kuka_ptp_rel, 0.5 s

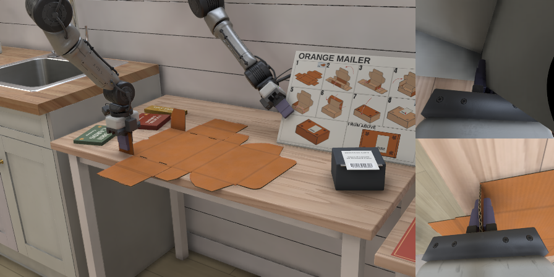R joints -42 15 -32 81 -18 -40 84, -68 -172 809, 0 0 -100, 59 81 0, 2. L joints 21 -5 -59 33 -25 9 -103, 444 -92 870, 51 -66 -56, -43 -75 50, 3. Torso joints 683. Base. Camera 311 -1628 1395, -8 93 -36, 100 6 -6

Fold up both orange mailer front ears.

R: PTP_REL {A1 0.04, A2 -0.01, A3 0.04, A4 0.01, A5 0.06, A6 0.01, A7 0.02}
R: GRIP(20.2)
L: PTP_REL {A1 0.10, A2 0.12, A3 -0.43, A4 0.32, A5 -0.06, A6 -0.67, A7 0.25}
L: GRIP(23.9)
